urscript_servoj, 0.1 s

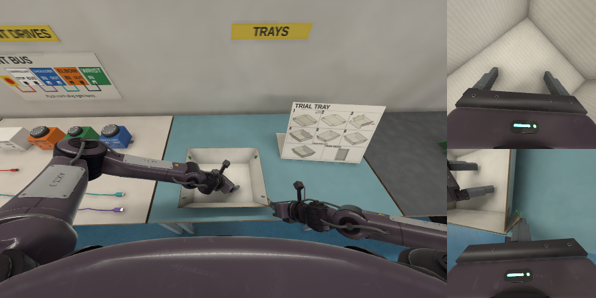R joints 44 85 -105 130 -3 -22 -87, 306 -200 56, 40 39 -83, 18 -92 -35, 0. L joints 68 28 -117 101 -15 -35 -86, 434 -28 18, 42 -41 -81, -70 -72 0, 100. Torso joints 822. Base. Head 0 54. Camera 124 -1 704, 59 0 -81, 0 -100 0
servoj([0.7764, 1.4833, -1.8294, 2.2760, -0.0602, -0.3836, -1.5143]) # right
rq_move(255) # right
servoj([1.1833, 0.4950, -2.0436, 1.7653, -0.2615, -0.6187, -1.5061]) # left
rq_move(23) # left
set_torso([0.822])
set_base([0.000, 0.000, 0.0000])
set_head([0.0016, 0.9416])

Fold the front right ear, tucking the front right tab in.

servoj([0.7901, 1.4755, -1.8150, 2.2885, -0.0862, -0.3990, -1.4914]) # right
servoj([1.1729, 0.4835, -2.0485, 1.7402, -0.2635, -0.6074, -1.5070]) # left
set_base([0.000, 0.000, 0.0001])
set_head([0.0046, 0.9425])
